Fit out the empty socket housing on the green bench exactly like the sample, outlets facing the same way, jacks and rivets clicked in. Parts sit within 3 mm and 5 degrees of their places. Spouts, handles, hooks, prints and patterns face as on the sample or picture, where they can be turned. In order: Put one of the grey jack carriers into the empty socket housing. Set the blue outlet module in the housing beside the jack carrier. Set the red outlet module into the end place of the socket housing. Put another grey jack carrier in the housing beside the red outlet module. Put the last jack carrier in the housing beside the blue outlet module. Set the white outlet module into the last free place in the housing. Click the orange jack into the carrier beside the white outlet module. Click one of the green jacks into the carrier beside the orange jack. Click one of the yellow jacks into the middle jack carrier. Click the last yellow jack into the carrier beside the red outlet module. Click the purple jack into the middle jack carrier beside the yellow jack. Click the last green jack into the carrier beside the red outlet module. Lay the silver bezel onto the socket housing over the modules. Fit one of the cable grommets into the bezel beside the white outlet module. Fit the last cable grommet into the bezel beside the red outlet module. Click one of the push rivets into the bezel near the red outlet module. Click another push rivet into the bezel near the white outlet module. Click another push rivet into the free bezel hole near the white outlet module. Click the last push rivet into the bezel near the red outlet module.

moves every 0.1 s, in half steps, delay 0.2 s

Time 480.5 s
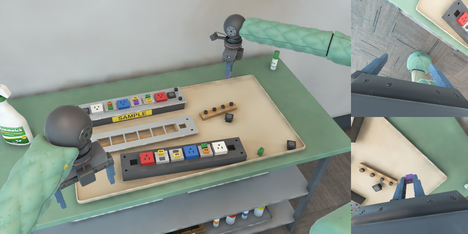C545 R559722540500600501538499593019e668660475 L453675364500600500583500555110e410666256

R445500397499532502500e472486501
R446496400499536502500e468484501
R447496403499536502500e463484501
R445498402500536500500e457482500
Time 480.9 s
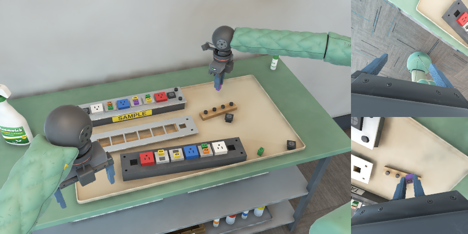C545 R546723519500600500557500582019e665656474 L453675365500600500583500555110e410666256

R444496399500536500500e450482501
R446496400497536501500e448482500
R446498400497536501500e446482499
R446498400499536502500e440480498
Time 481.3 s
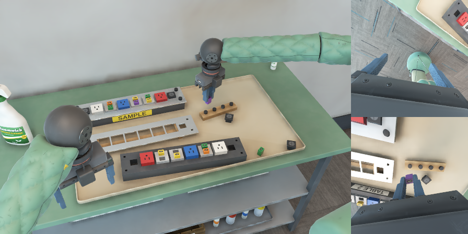C545 R535722499501600501577499564019e659651474 L453675364500600500583500555110e410666256

R448496404500534500500e438480497
R447496403500534500500e432482496
R446498400499530502500e429480493
R447498403499526502500e428480492
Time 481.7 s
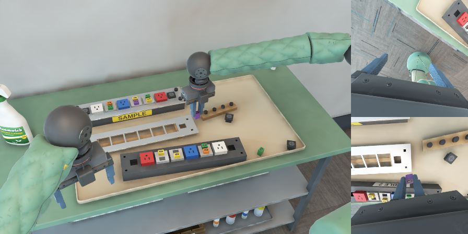C545 R523722478501600500591499542019e649646472 L453675364500600500583500555110e410666256

R447500403499522502500e424482490
R451504407500516500500e424488490
R460516425500512500500e433498495
R469526441499510502500e443506497
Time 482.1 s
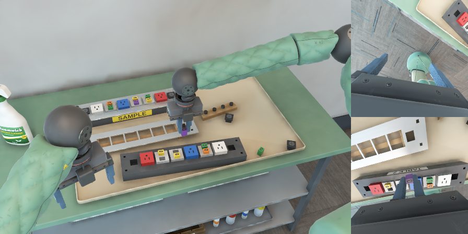C545 R511723457500600500597500525019e636640470 L453675364500600500583500555110e410666256

R486530470
R497526489
R501514498
R503506499500500500500
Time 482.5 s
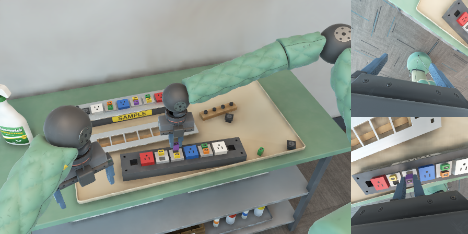C545 R505729447500600500598500520019e626639469 L453675364500600500583500555110e410666256

R503500499
hold
hold
hold
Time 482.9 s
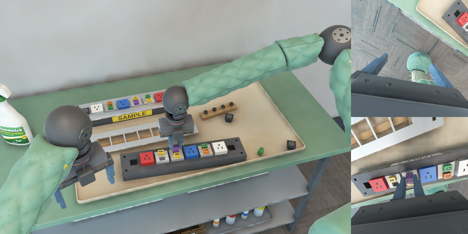C545 R505730447500600500598500520019e625640469 L453675364500600500583500555110e410666256

hold
hold
R504498500
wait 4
R502498501
R501502503
R502506501
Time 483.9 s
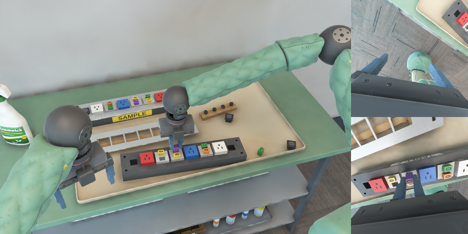C545 R505731447500600500598500520019e625640469 L453675364500600500583500555110e410666256

R503508499
R503508499
R503508499
R503510499
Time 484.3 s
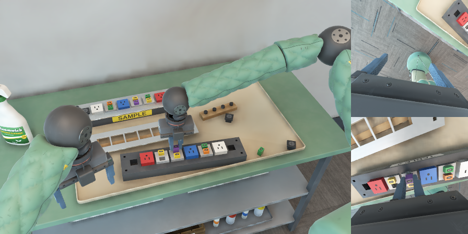C545 R505732448500600500598500520019e625641470 L453675364500600500583500555110e410666256

R503510499
R503510499
R503508499
R503510499
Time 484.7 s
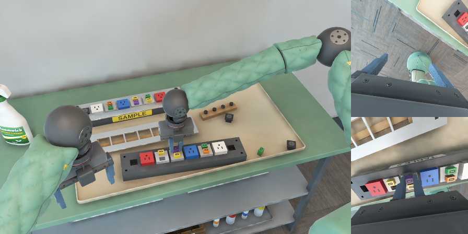C545 R505735448500600500598500520019e624642470 L453675364500600500583500555110e410666256

R503510499e486508502
R504516500
R503520499
R504524500
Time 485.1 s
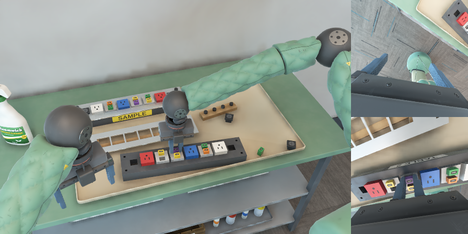C545 R505736448500600500598500520019e624643470 L453675364500600500583500555110e410666256

R503526499
hold
R503522499
R504516500
R504512500
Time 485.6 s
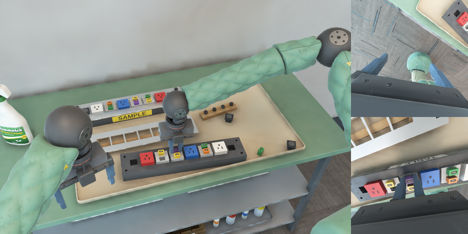C545 R505736448500600500598500520019e624643470 L453675364500600500583500555110e410666257

R504506500
R503504499
hold
hold
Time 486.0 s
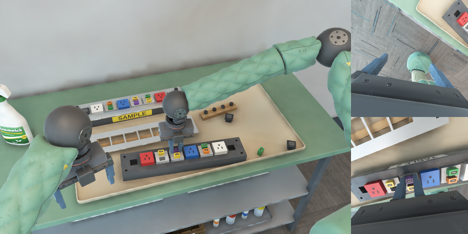C545 R505736448500600500598500520019e624643470 L453675364500600500583500555110e410666257

hold
R503502499
R503500499500500500510
R503500499500500500508
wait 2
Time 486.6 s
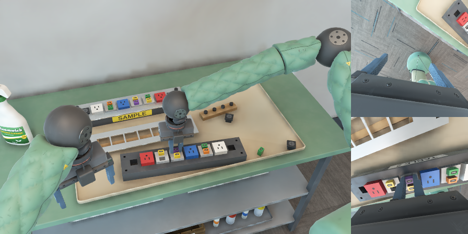C545 R505736448500600500598500520019e624643470 L453675364500600500583500555110e410666256

hold
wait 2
R503494499
R503490499
R504478500
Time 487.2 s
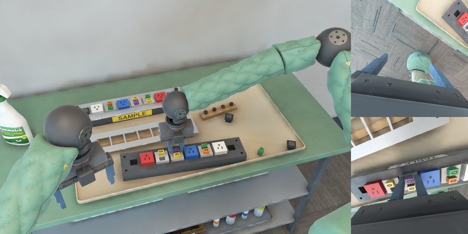C545 R505736448500600500598500520027e624643470 L453675364500600500583500555110e410666256

R511466501
R535458502500496500500e529486497
R564458506500492500500e556488500
R590470508500488500500e583498505
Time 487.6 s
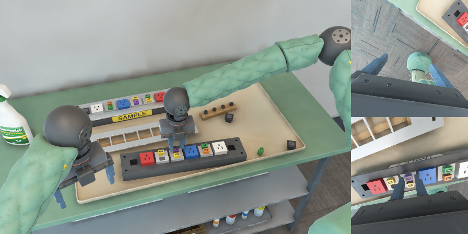C545 R506731448500600500598500520027e626641470 L453675364500600500583500555110e410666256

R605488511500482500507e593512507
R609496511500476500500e600520507
R607498510500472500500e599526504
R610498509498470499500e604528500
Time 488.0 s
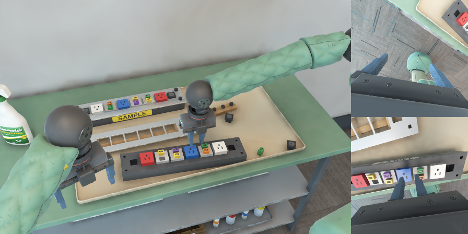C545 R525727450500600500595500530027e644639470 L453675364500600500583500555110e410666256

R607498510499470497500e601530496
R605498509501470498500e601532491
R607498510500470500500e604536486
R607498510500470500500e607538481
